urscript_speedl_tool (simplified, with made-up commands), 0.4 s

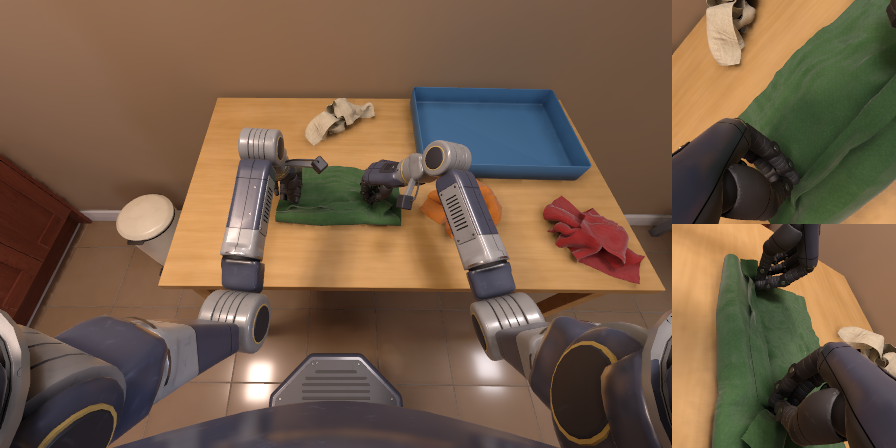R 95 624 432, -3 100 2, -85 -3 53, 0, tips 15 50 120, 23 54 125, 4 55 125, -13 50 122, -27 52 110. L -110 628 432, -5 96 -29, -17 -30 -94, 0, tips 14 -51 120, 22 -53 125, 5 -54 125, -13 -49 122, -28 -52 109. Base. Head 0 60. Camera 1521, 0 87 50, 100 0 0

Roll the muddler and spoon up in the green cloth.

right: speedl(in_tool([-0.011, 0.006, 0.026, 0.00, 0.00, 0.00]), a=5)
right: rq_move(255)
right: set_thumb([0.000, 0.000, 0.000])
right: set_index([0.000, 0.000, 0.000])
right: set_middle([0.000, 0.000, 0.000])
right: set_ring([0.000, 0.000, 0.000])
right: set_little([0.000, 0.000, 0.000])
left: speedl(in_tool([-0.003, -0.018, 0.018, -0.02, 0.01, 0.00]), a=5)
left: rq_move(255)
left: set_thumb([0.000, 0.000, 0.000])
left: set_index([0.000, 0.000, 0.000])
left: set_middle([0.000, 0.000, 0.000])
left: set_ring([0.000, 0.000, 0.000])
left: set_little([0.000, 0.000, 0.000])
set_base([0.000, 0.000, 0.000])
set_head([0.00, 0.00])
